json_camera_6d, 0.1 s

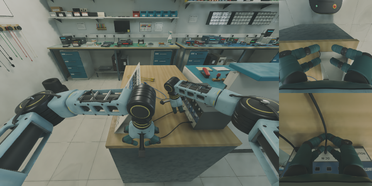R 252 120 636, 34 75 57, -2 -60 80, 0, tips 19 -3 132, 19 8 132, -19 9 130, -19 -8 130. L 7 190 382, 0 76 65, -100 -1 1, 23, tips 19 20 109, 19 -19 109, -19 -19 109, -19 19 109. Base. Camera 1352, 0 -80 -60
{"right": {"position": [0.252, 0.120, 0.636], "rotation": [-0.938, 0.289, 0.189, -0.024, -0.601, 0.799], "gripper": 0.000, "thumb": [0.019, -0.003, 0.132], "index": [0.019, 0.008, 0.132], "middle": [-0.019, 0.009, 0.130], "ring": [-0.019, -0.008, 0.130]}, "left": {"position": [0.007, 0.190, 0.382], "rotation": [-0.019, 0.647, -0.762, -1.000, -0.013, 0.014], "gripper": 0.023, "thumb": [0.019, 0.020, 0.109], "index": [0.019, -0.019, 0.109], "middle": [-0.019, -0.019, 0.109], "ring": [-0.019, 0.019, 0.109]}, "base": [0.000, 0.000, 0.000]}

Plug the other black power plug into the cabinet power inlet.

{"right": {"position": [0.257, 0.120, 0.637], "rotation": [-0.938, 0.288, 0.192, -0.021, -0.600, 0.800], "gripper": 0.000, "thumb": [0.019, 0.016, 0.121], "index": [0.019, -0.020, 0.115], "middle": [-0.019, -0.013, 0.118], "ring": [-0.019, 0.013, 0.118]}, "left": {"position": [0.008, 0.190, 0.382], "rotation": [-0.019, 0.647, -0.762, -1.000, -0.014, 0.013], "gripper": 0.023, "thumb": [0.019, 0.020, 0.109], "index": [0.019, -0.019, 0.109], "middle": [-0.019, -0.019, 0.109], "ring": [-0.019, 0.019, 0.109]}, "base": [0.000, 0.000, 0.000]}
